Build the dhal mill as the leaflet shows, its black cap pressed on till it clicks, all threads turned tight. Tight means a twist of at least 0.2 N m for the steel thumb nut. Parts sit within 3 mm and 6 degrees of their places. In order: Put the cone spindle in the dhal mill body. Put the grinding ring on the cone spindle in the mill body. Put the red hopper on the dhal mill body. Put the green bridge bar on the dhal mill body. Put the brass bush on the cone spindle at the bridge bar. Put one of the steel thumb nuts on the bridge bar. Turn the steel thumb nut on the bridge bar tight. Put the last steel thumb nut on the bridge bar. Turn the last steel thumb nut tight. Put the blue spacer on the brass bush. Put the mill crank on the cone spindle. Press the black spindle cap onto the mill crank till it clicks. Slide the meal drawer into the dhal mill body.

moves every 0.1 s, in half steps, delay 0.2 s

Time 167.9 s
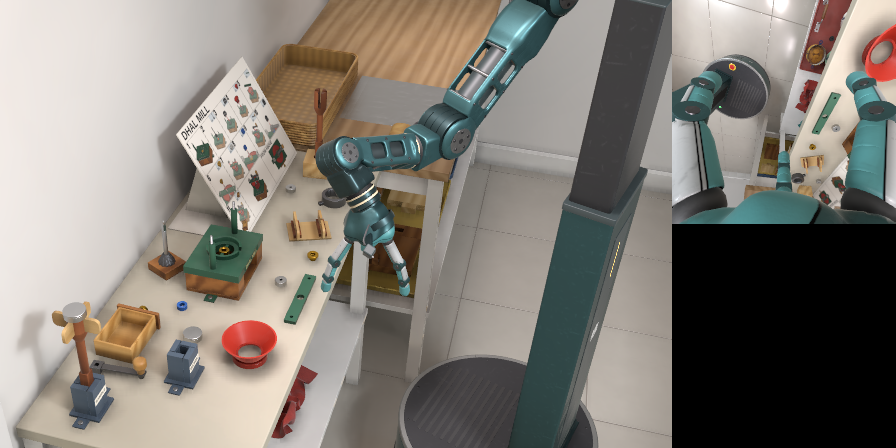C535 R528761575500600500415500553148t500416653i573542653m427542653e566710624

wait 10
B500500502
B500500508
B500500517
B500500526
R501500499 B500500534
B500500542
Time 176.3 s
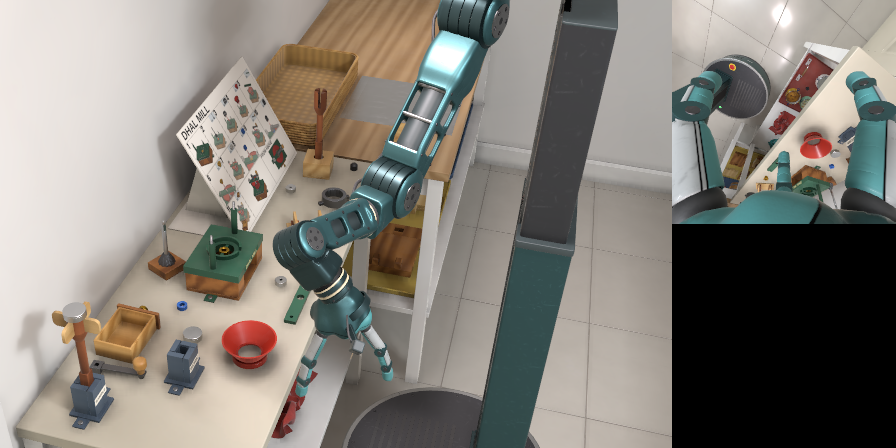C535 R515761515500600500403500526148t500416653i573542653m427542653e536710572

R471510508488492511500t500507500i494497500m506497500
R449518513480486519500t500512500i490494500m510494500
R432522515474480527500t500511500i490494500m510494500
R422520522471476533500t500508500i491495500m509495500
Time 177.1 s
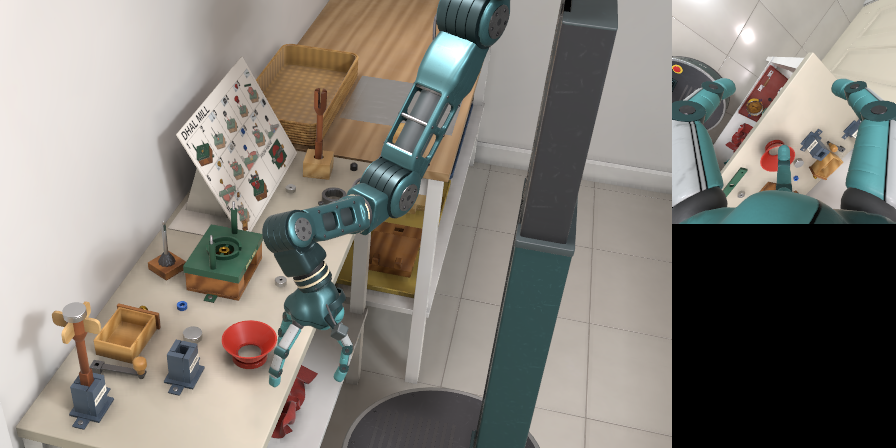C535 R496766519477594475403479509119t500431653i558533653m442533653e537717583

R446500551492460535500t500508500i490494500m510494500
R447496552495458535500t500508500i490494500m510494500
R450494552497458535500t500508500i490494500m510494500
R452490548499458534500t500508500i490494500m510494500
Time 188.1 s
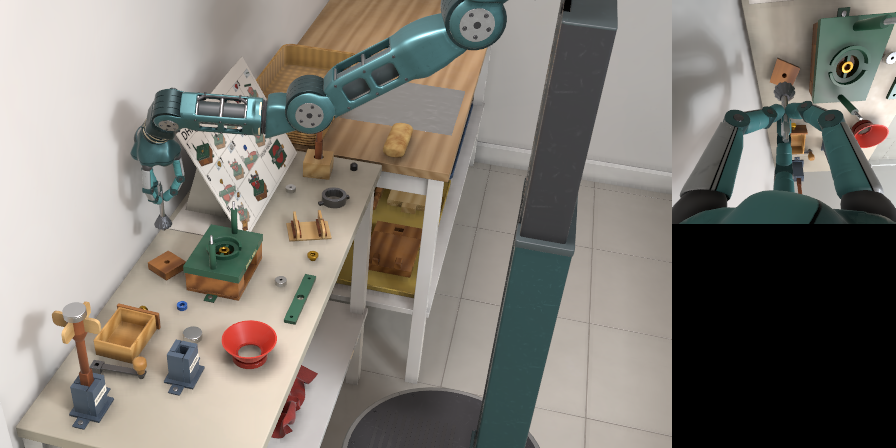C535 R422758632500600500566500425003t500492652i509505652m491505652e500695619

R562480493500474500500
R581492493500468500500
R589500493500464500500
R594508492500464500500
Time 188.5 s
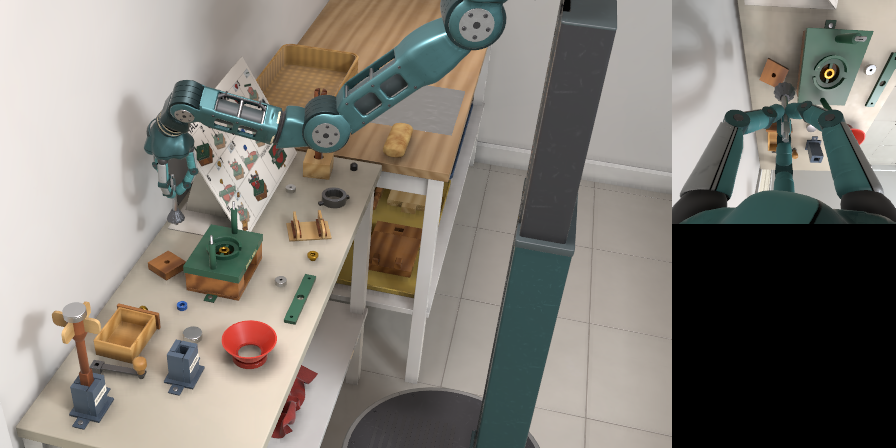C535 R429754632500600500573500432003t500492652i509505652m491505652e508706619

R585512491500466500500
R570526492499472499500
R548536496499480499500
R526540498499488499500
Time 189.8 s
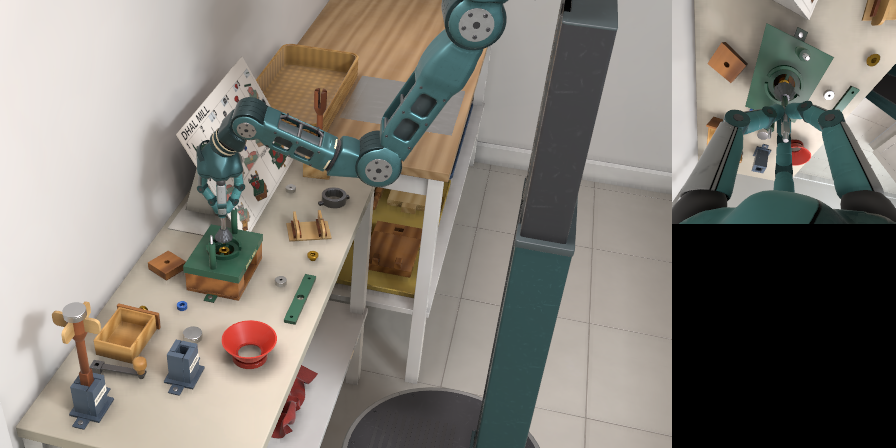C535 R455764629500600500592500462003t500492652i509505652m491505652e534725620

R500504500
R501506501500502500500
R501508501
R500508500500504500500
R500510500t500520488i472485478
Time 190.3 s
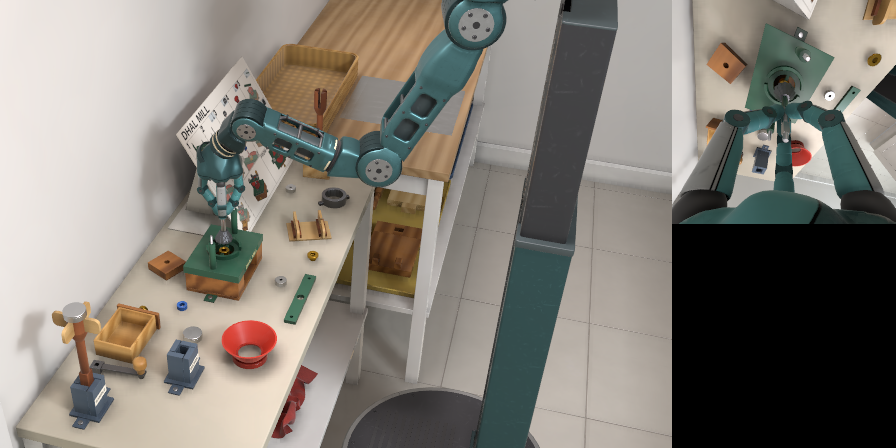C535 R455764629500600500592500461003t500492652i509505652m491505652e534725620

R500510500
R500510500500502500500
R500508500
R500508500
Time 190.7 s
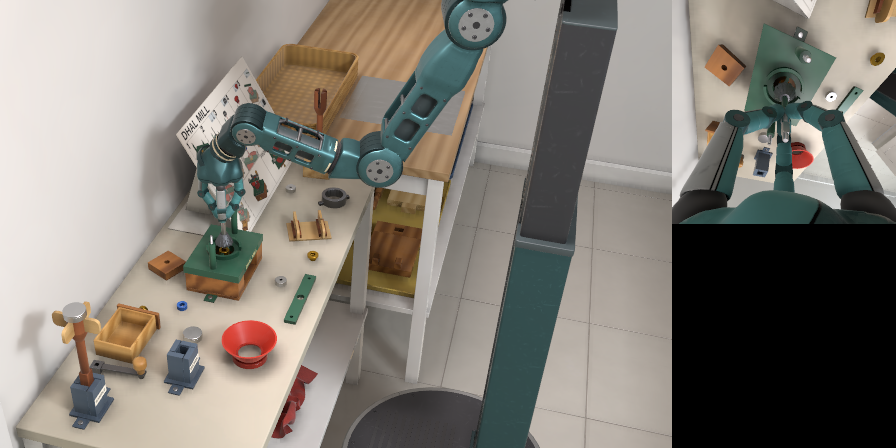C535 R455767629500600500591500459003t500492652i509505652m491505652e535725620

R500508500
R500510500
R500510500
R500510500
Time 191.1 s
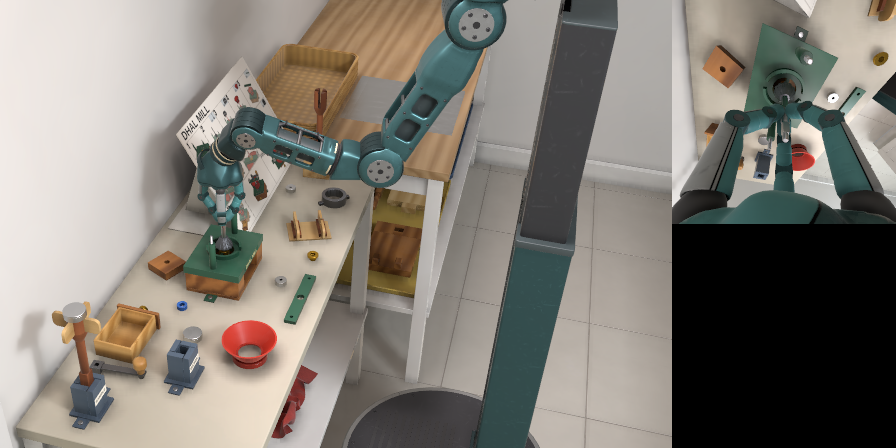C535 R454769629500600500591500459003t500492652i509505652m491505652e535725620

R500508500
R500508500
R500506500
R500504500
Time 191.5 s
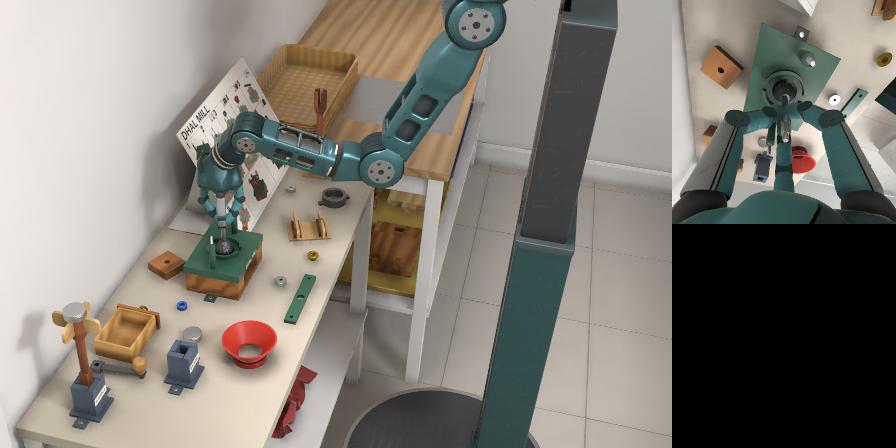C535 R454771629500600500591500459003t500492652i509505652m491505652e535726620

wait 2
Rt500513493i481490487m519490488
R500500500t500503499i495497498m505497498
R500498500t500499500i501500500m499500500
Rt500499500
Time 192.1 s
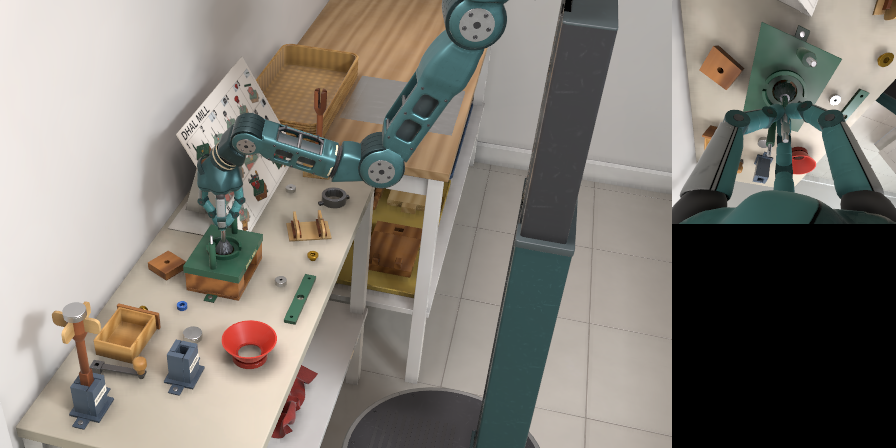C535 R454772629500600500591500459004t500491652i509505652m491505652e535726620

Rt500499499i501501499m499501499
Rt500498499i502501499m499501499
Rt500492500i506503500m494503500
Rt500491500i507504500m493504500
Ri504503501m495503501
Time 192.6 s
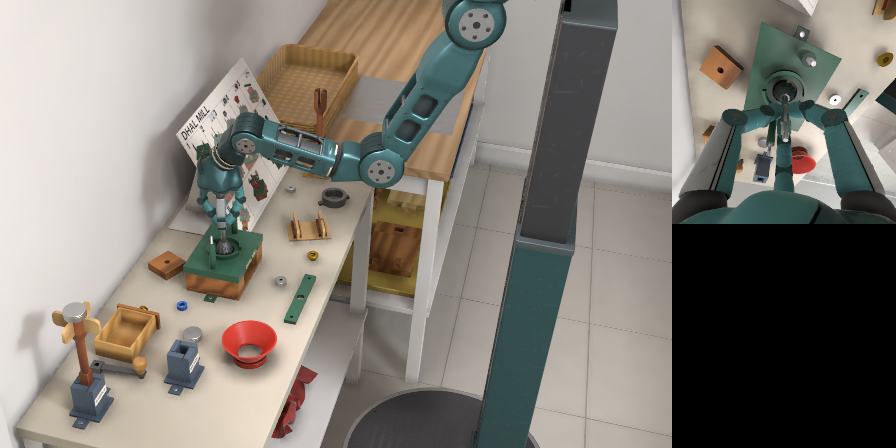C535 R454772629500600500591500459009t500489652i512507652m488507652e535726620

Rt500497500
R500496500t500497500i503502500m497502500
R500482500t500492501i507504500m493504500
R500464500t500487500i512507500m489507500
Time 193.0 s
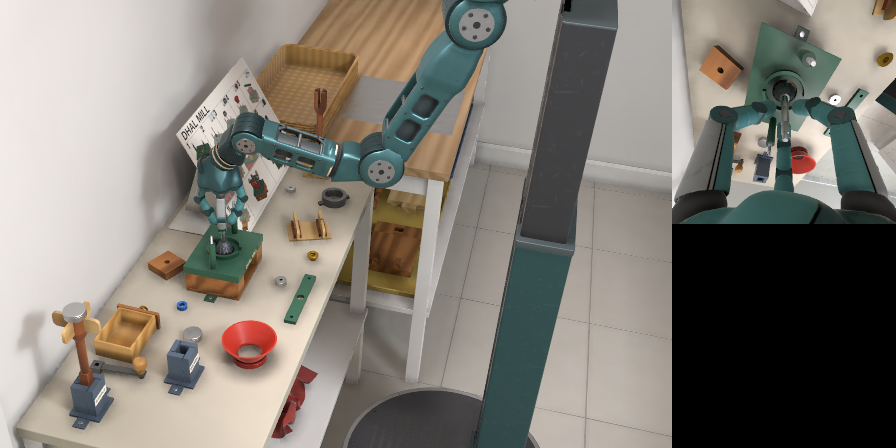C535 R454772629500600500591500459024t500480652i518510652m482510652e535726620

R500440500t500483500i515508500m486508500
R503424503500502500500t500482500i516509500m484509500
R508434509500508500500t500487500i512507500m488507500
R515456519500518500500
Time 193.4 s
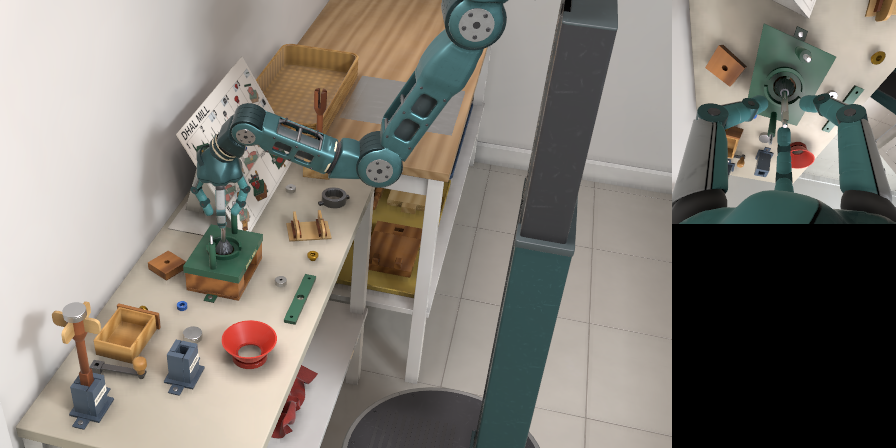C535 R454765629500600500591500459049t500467652i528516652m472516652e534725620

R523486530500528500500
R531506539500534500500
R535518544500538500500
R537522545501540499500
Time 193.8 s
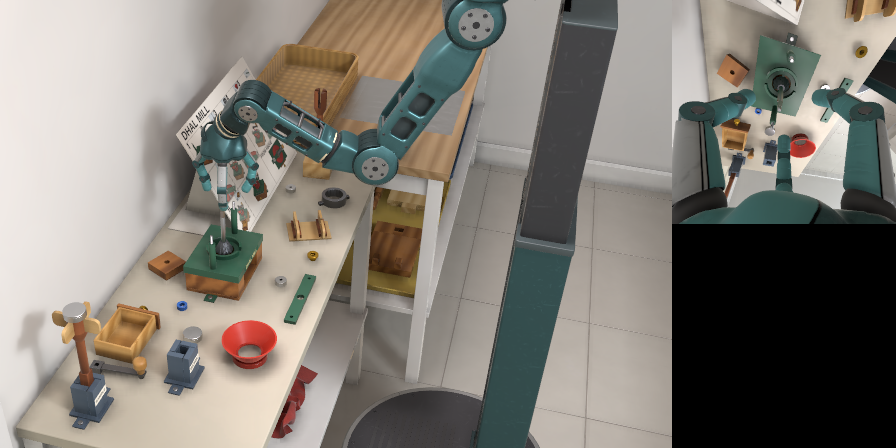C535 R457755633499600500586501448075t500454652i540523652m461523652e533724621

R535522544501540499500
R535522544500540500500
R534522545500540500500
R534522545500540500500
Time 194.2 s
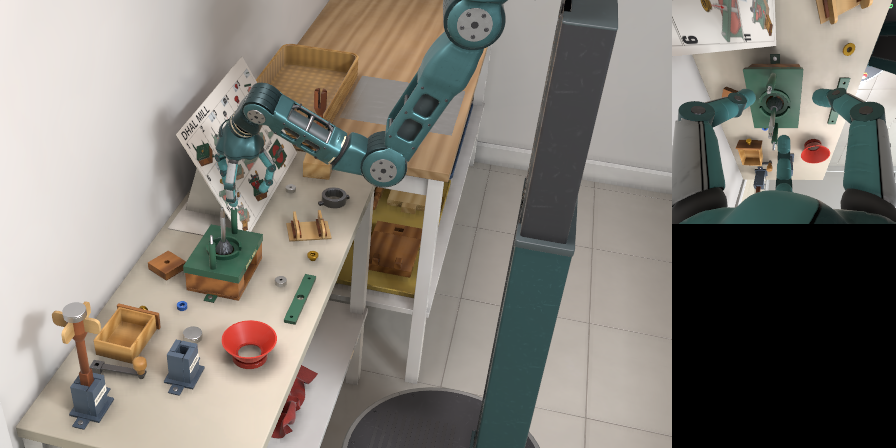C535 R464758641499600500570501429076t500454652i540523652m460523652e538727623

R535522544500540497500
R537522545501540499500
R535522544500540500500
R535522544500540500500
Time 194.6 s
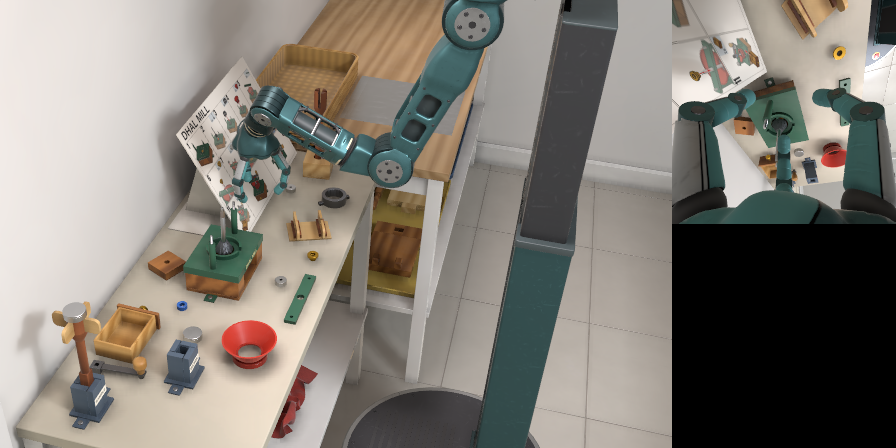C535 R472763651499600500544500410076t500454652i540523652m460523652e541728624

R535520544500540500500
R537522545501540499500
R537522545501540499500
R535522544500540500500
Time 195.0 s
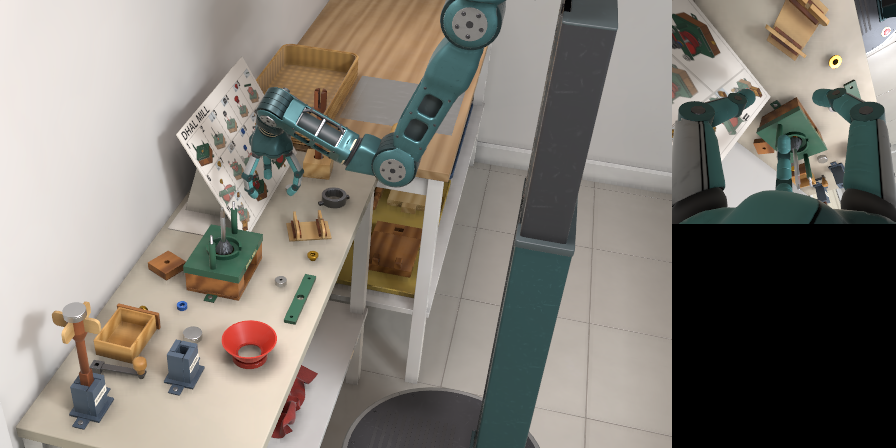C535 R479767659499600500520500402076t500454652i540523652m460523652e544729626

R535520544500540500500
R534520545500540500500
R534520545501540499500
R535522544501540499500
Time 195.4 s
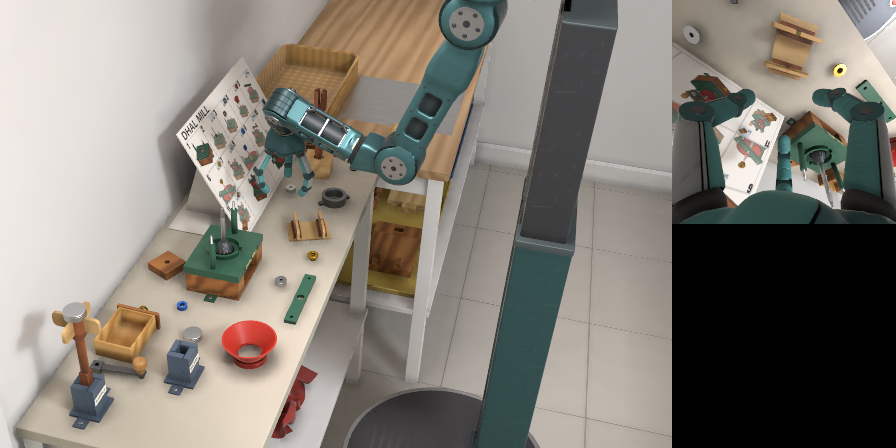C535 R487772669499600500487500401076t500454652i540523652m460523652e546729629

R535522544500540500500
R537520545500540500500
R535520546500540500500
R535522544500540500500
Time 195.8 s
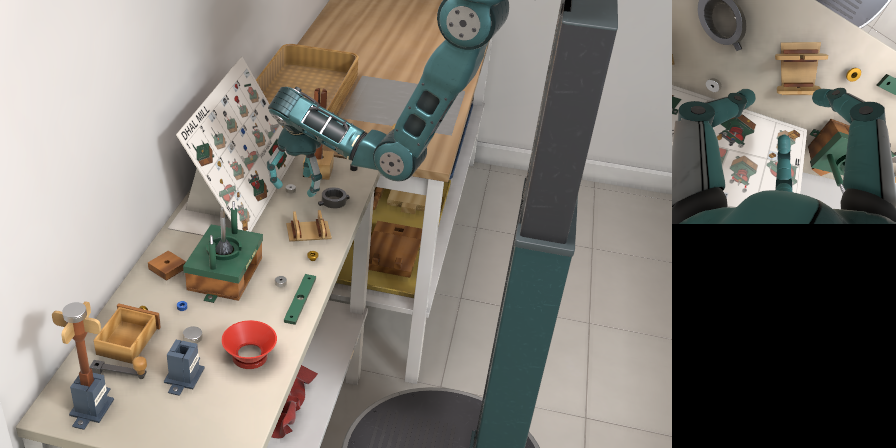C535 R495777678499600500459500409076t500454652i540523652m460523652e546729632

R535522544500540500500
R535520544501540499500
R534520545501540499500
R535522544499540499500
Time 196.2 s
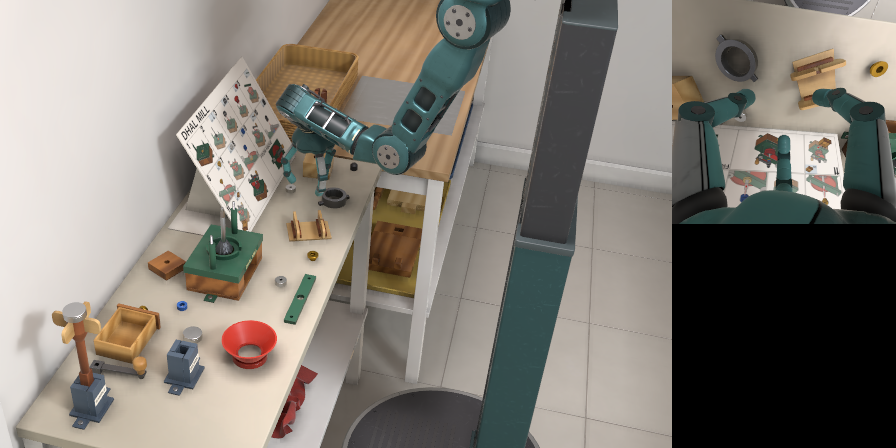C535 R502782688499600500435499424076t500454652i540523652m460523652e545728637

R535522544500540500500
R535522544500540500500
R531532539500536500500
R526540533500530500500
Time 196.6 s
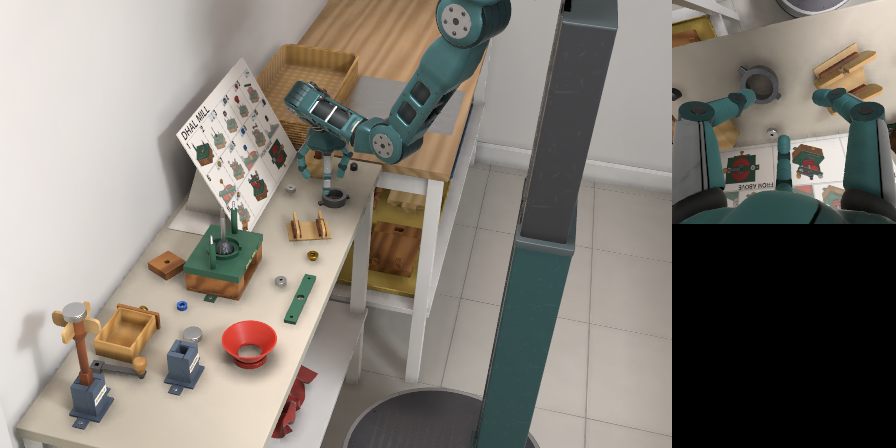C535 R510786697499600500416499446076t500454652i540523652m460523652e544725643

R516544520500518500500
R507538510501508499500
R501524501
hold
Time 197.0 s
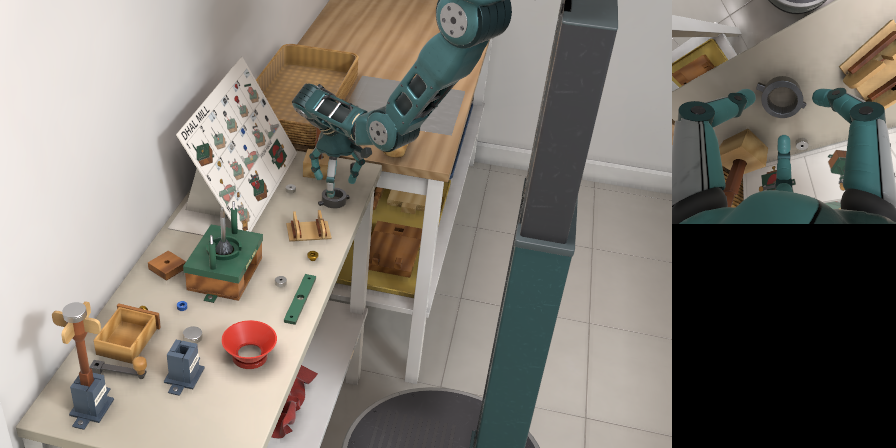C535 R515794704499600500406499465076t500454652i540523652m460523652e543722650

hold
hold
hold
hold
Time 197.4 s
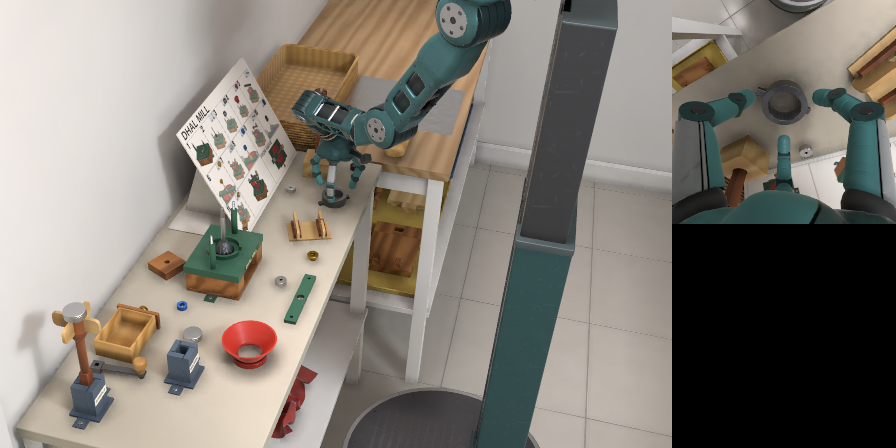C535 R515797704500600500406500466076t500454652i540523652m460523652e542722651

hold
hold
R500502500
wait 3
R500502500
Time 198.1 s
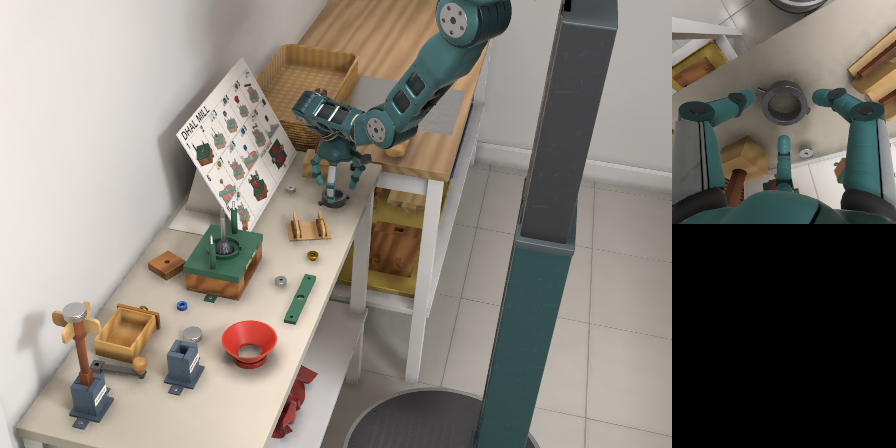C535 R515797704500600500406500466076t500454652i540523652m460523652e542722651

R500506497
R500508497499502501500
R501510499
R500512500
R500512500
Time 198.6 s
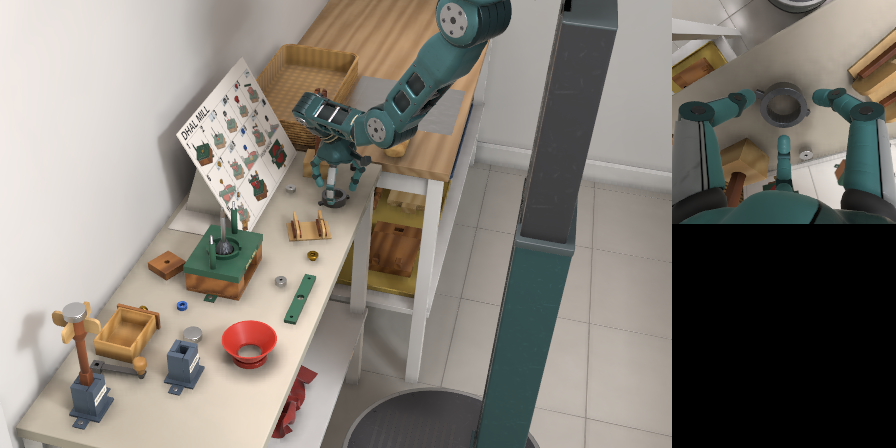C535 R515798704499600500406499467076t500454652i540523652m460523652e542722651

R500510500
R500510500
R500510500
hold
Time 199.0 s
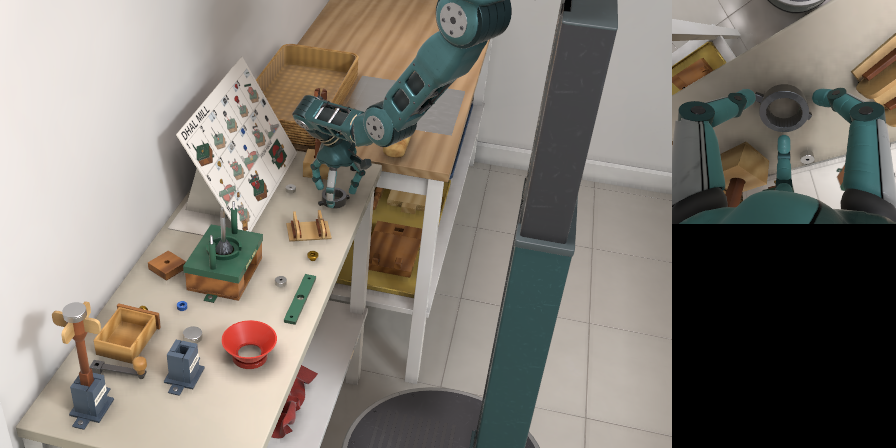C535 R515801704499600500406499467076t500454652i540523652m460523652e541721652

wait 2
Rt500505500i496498500m504498500
hold
Rt500505500i496498500m504498500
Rt500505500i496497500m504497500
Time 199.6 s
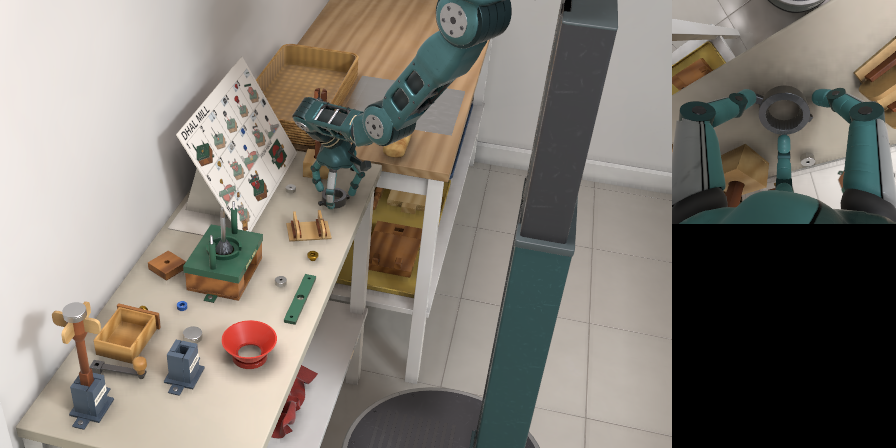C535 R515802704499600500406499467072t500456652i538522652m462522652e541721652

Rt500505500i496497500m504497500
Rt500505500i496497500m504497500
Rt500505500i496497500m504497500
Rt500501500i499499500m501499500
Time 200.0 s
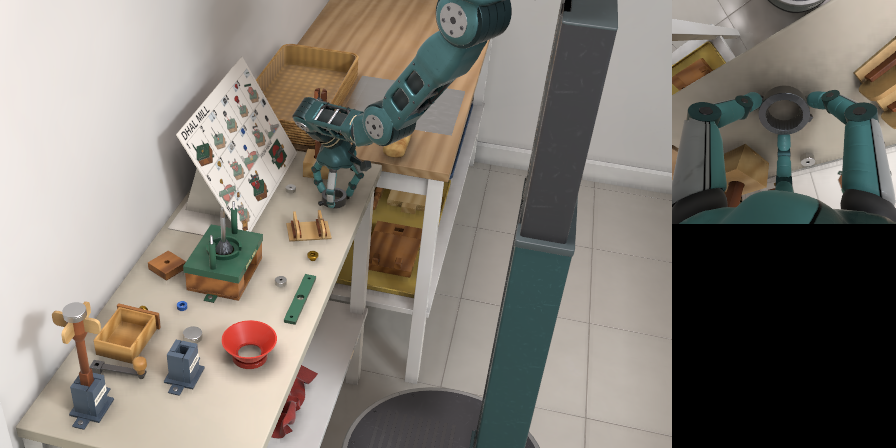C535 R515802704499600500406499467062t500462652i534520653m466520653e541721652

Rt500509497i488493496m512493496
Rt500519493i477487490m523487490
Rt500525490i469482485m531482485
Rt500524491i470483486m529483486
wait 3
R499480499
R496462496500498500500
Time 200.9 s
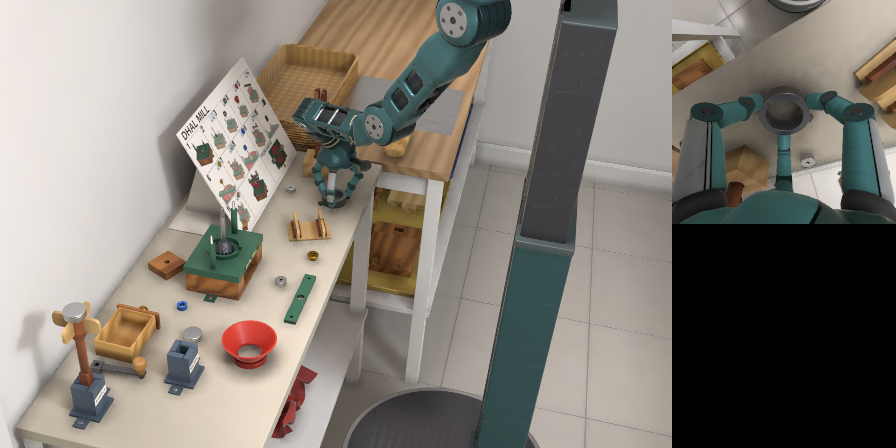C535 R515802704499600500406499467055t500465652i532518652m469518652e541721652

R488448484500486500500
R478442471500474500500
R470450459500464500500
R465464456500460500500
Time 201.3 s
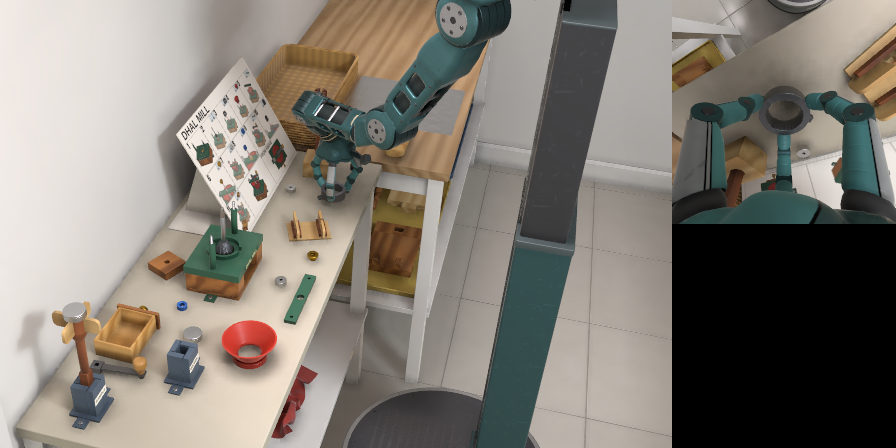C535 R514796702499600500407499464055t500465652i532518652m469518652e542723649

R465470456500458500500
R465470456500458500500
R465472456500458500500
R465472456500460500500
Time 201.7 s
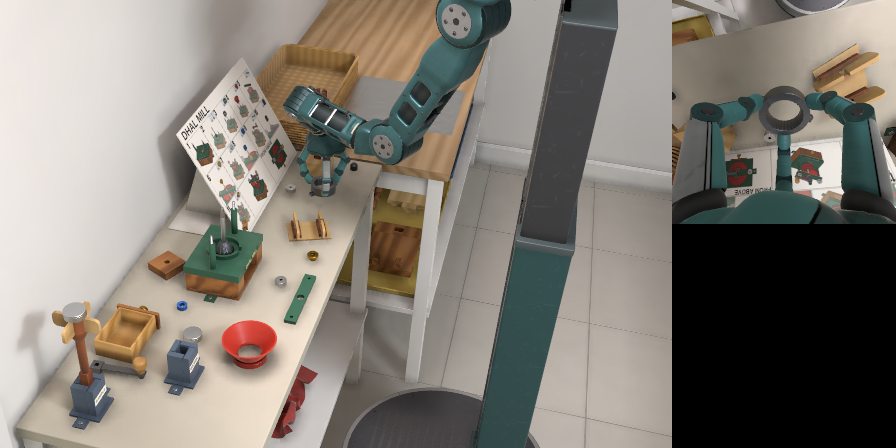C535 R507787694499600500420499440055t500465652i532518652m469518652e544726641

R465470456500460500500
R463470455500460500500
R463472455500458500500
R465472456500458500500
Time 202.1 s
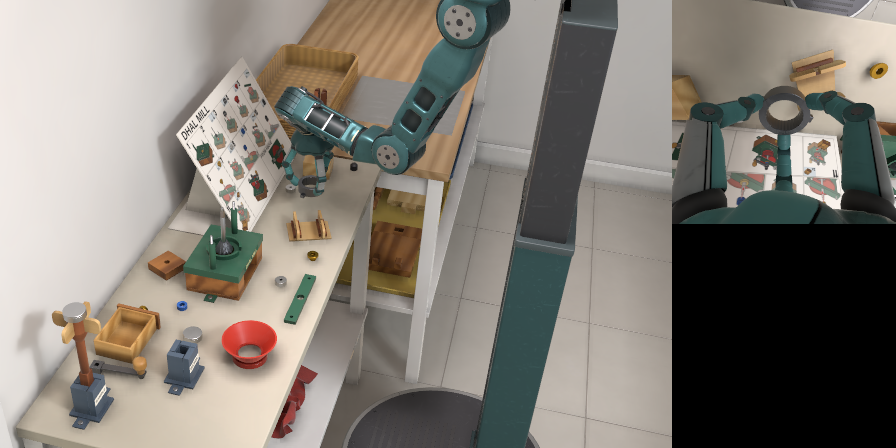C535 R500781685500600500441500419055t500465652i532518652m469518652e545728635

R465470456500460500500
R465470456499460501500
R465470456499458501500
R465470456500458500500
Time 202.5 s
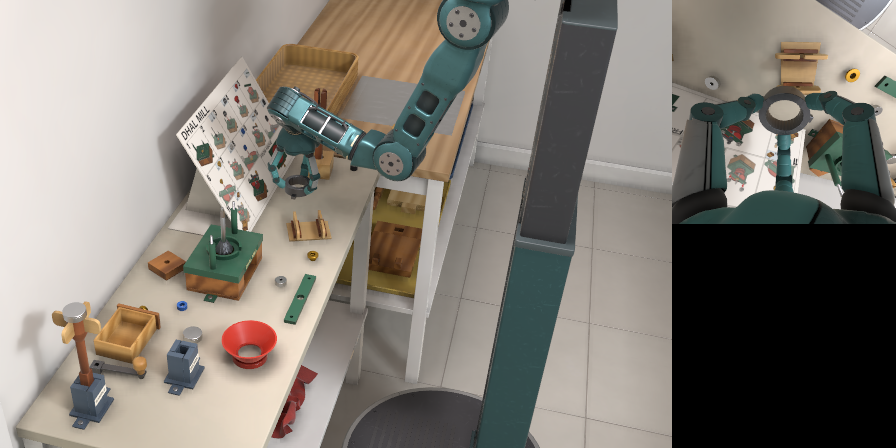C535 R492775676500600500468500405055t500465652i532518652m469518652e545729631

R466470455500460500500
R465470456499460501500
R465472456499460501500
R463472455500458500500
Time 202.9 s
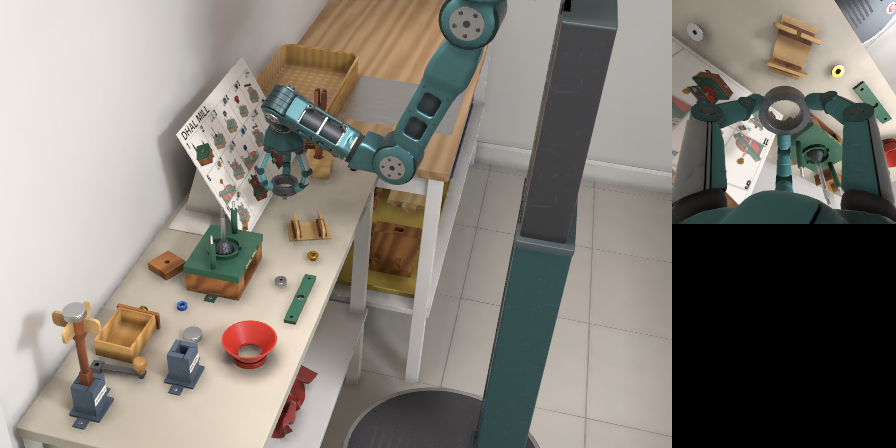C535 R485769667500600500497500400055t500465652i532518652m469518652e545729628

R463470455500458500500
R465470456500458500500
R465470456499460501500
R465470456499460501500
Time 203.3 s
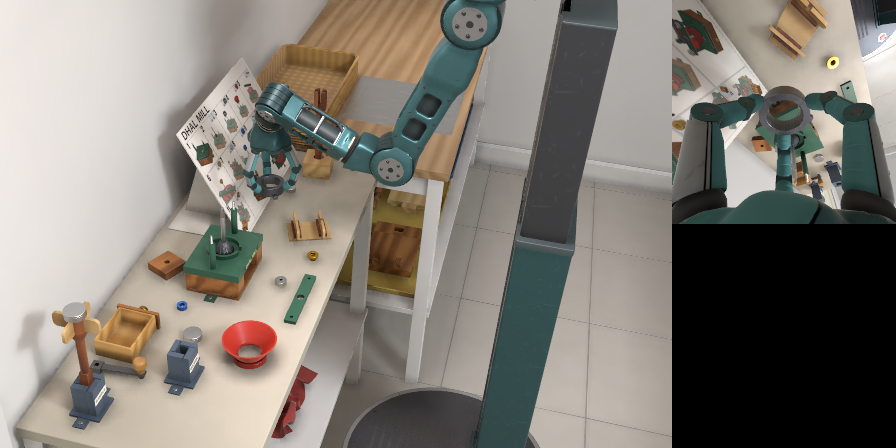C535 R477764658500600500527500404055t500465652i532518652m469518652e542728626

R465470456499460501500
R465470456500458500500
R466470455500458500500
R463470455500460500500
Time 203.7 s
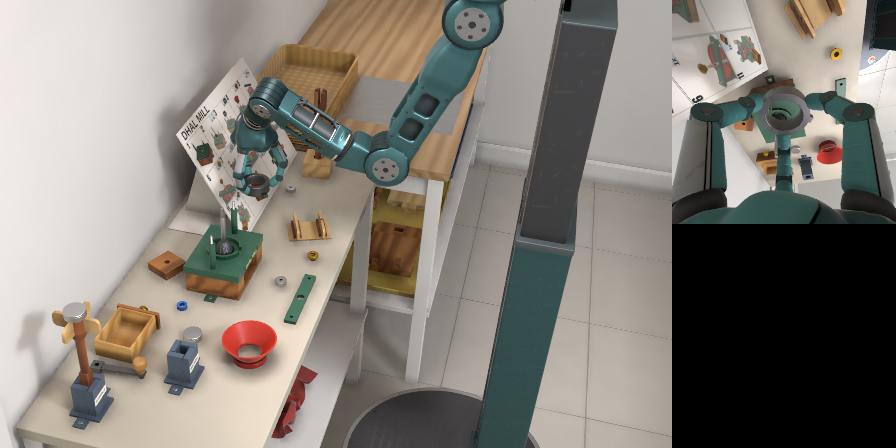C535 R470758649500600500553500416055t500465652i532518652m469518652e539727624

R465470456500460500500
R465472456499460501500
R466478458499460501500
R469490461500462500500
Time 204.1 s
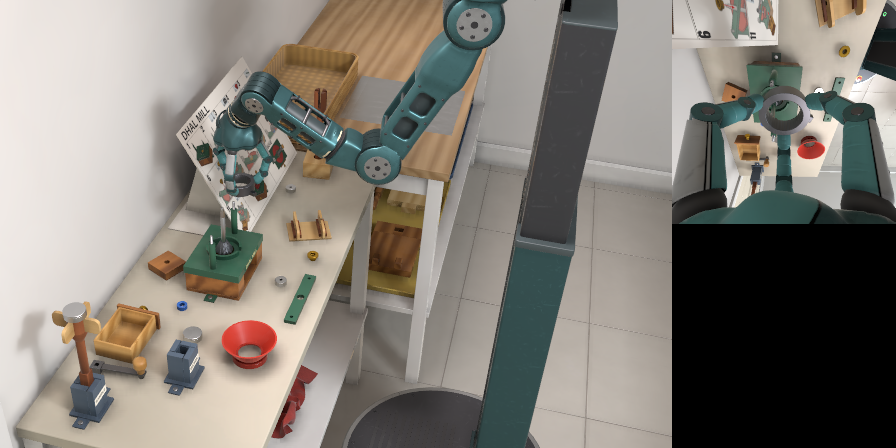C535 R462752639501600501576500435055t500465652i532518652m469518652e534725622

R474516467500468500500
R480546472499474499500
R489578483
R496598493499494501500
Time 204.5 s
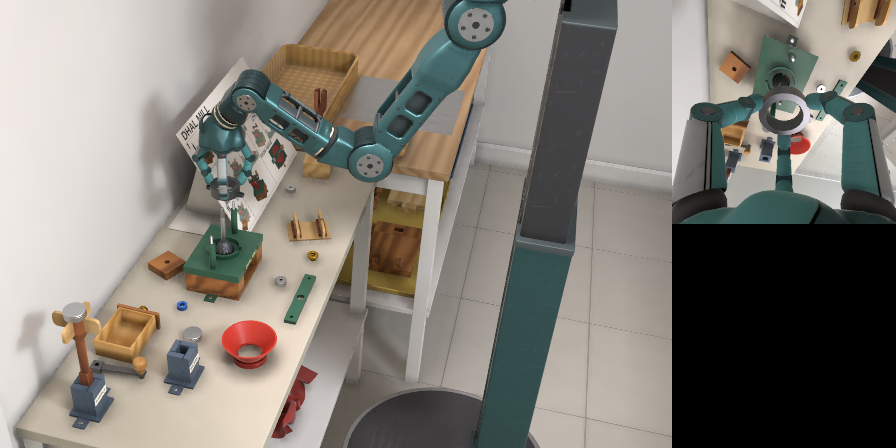C535 R455751631500600501591500458055t500465652i532518652m469518652e530723621

R501600499
R501588501
R501564501
R501546501
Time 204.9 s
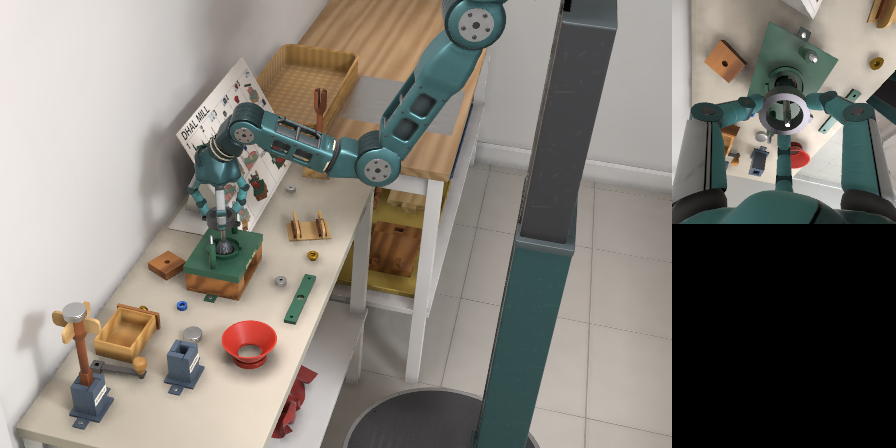C535 R454767629501600500593499464055t500465652i532518652m469518652e534725620

R501524501
hold
hold
hold
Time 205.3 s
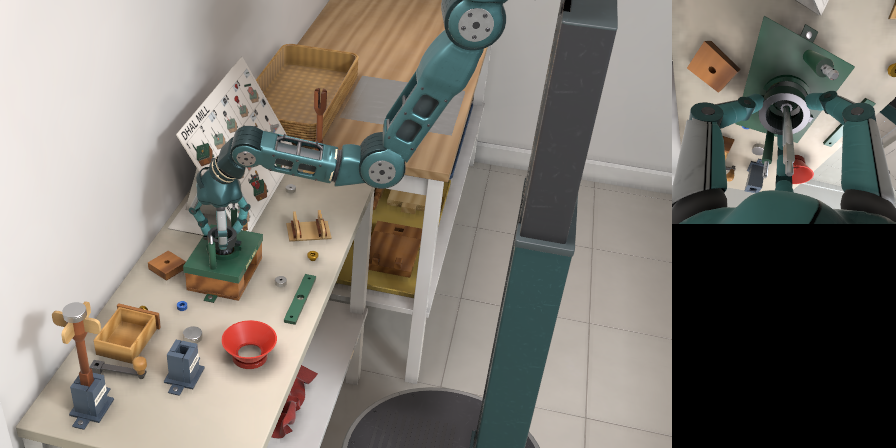C535 R454780629501600500593499464055t500465652i532518652m469518652e536726620

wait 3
R500500500
R503504500
R503508500
R503510500
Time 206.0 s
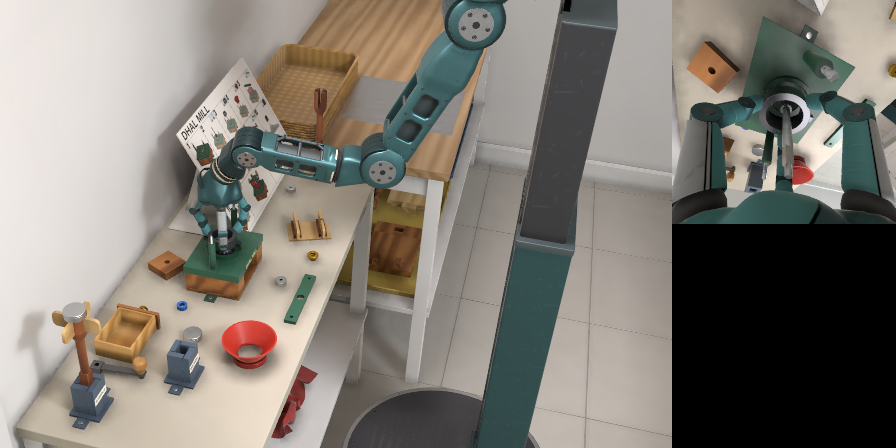C535 R454780629500600500593500464055t500465652i532518652m469518652e536726620

R503510500
R503510500
R500510500
R500508500
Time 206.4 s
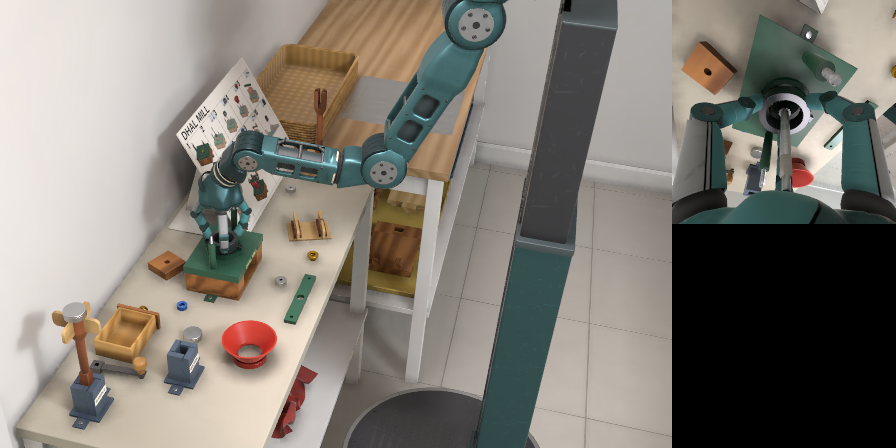C535 R454782629501600500593499464055t500465652i532518652m469518652e537726620

R500508500
R500510500
R500506500
hold
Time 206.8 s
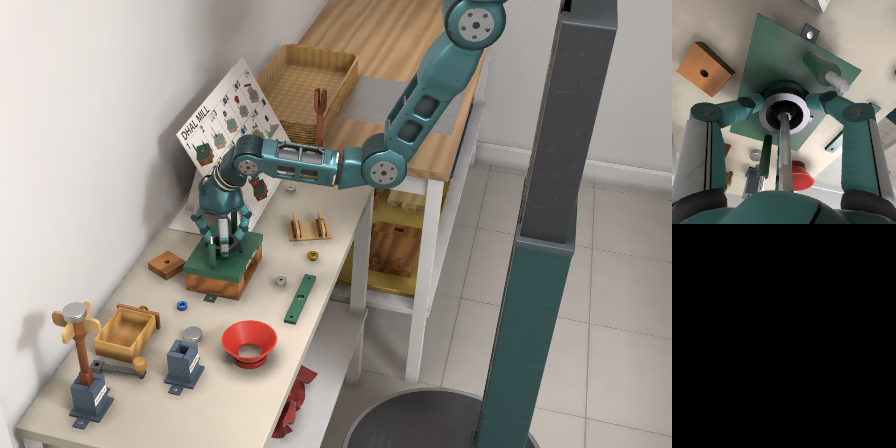C535 R454784629501600500593499464055t500465652i532518652m469518652e537726620

R500500500
hold
hold
hold
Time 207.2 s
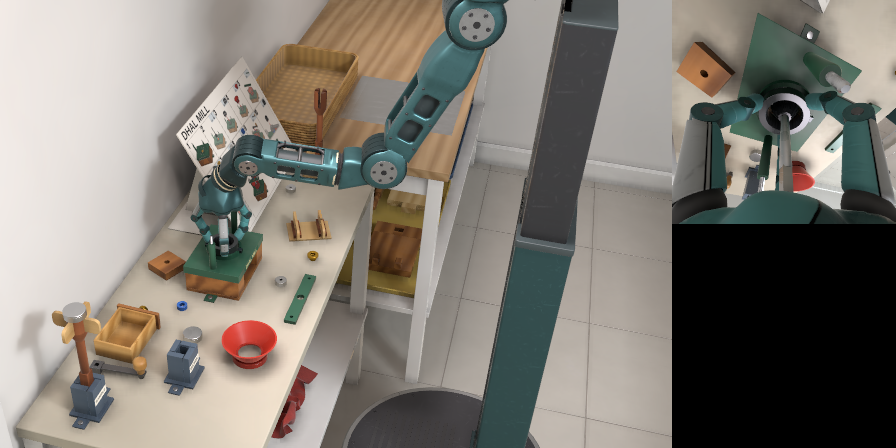C535 R454784629501600500593500464055t500465652i531518652m469518652e536726620

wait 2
Rt500513496i483490494m517491494
Rt500501500i498499500m502499500
Rt500499500i501500500m499500500
Rt500499500i501501500m499501500
Rt500499500i501501500m499501500
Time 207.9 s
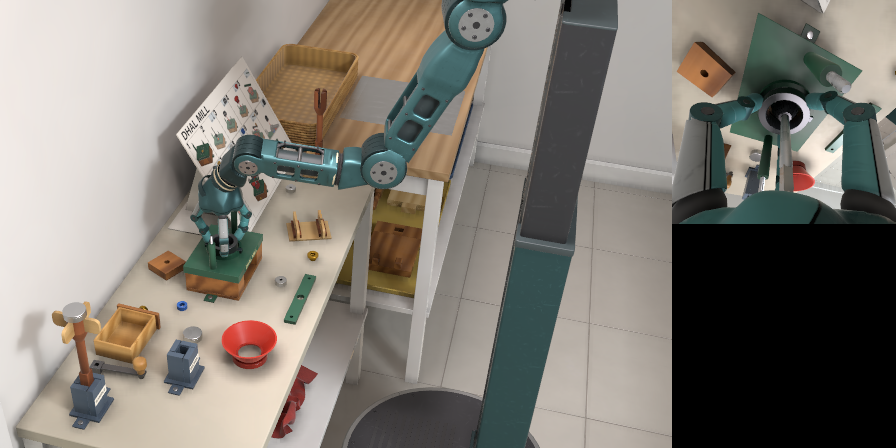C535 R454784629500600500593500464057t500463652i532519652m468518652e537726620

Rt500498500i502501500m498501500
Rt500494500i506503500m494503500
Rt500494500i507504500
Ri504502500
hold
